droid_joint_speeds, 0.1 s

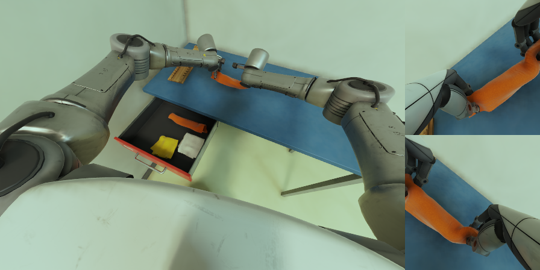R joints 73 29 -83 74 43 -64 84, 808 -70 194, 0 0 -100, 99 -16 0, 0, tips 18 47 132, 26 63 135, 4 63 135, -11 57 131. L joints 77 32 -89 64 63 -41 48, 848 113 193, -2 1 -100, -97 25 2, 0, tips 17 -41 135, 25 -57 136, 7 -57 137, -11 -52 132. Torso joints 796. Base. Head 14 60. Camera 124 17 729, 48 12 -87, 24 -97 0

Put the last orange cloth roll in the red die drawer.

[0.00, 0.00, 0.00, 0.07, -0.03, -0.05, 0.05, 1.00, 0.000, 0.000, 0.000, 0.000, 0.000, 0.000, 0.000, 0.000, 0.000, 0.000, 0.000, 0.000, -0.02, 0.13, 0.01, 0.20, -0.09, -0.03, 0.11, 1.00, 0.000, 0.000, 0.000, 0.000, 0.000, 0.000, 0.000, 0.000, 0.000, 0.000, 0.000, 0.000, 0.001, 0.000, 0.000, 0.00, 0.00, 0.00]
